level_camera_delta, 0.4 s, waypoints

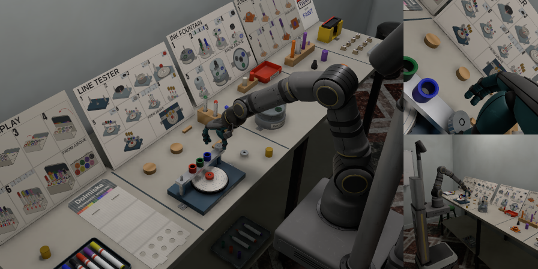R 36 985 1193, 0 100 0, -77 0 63, 48, tips 6 6 104, 20 67 105, 5 66 105. Base. Camera 1920, 0 62 78, 100 1 0

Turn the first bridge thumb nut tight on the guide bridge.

R480501505500501500488t511505501i500500500m500500500 B500500500
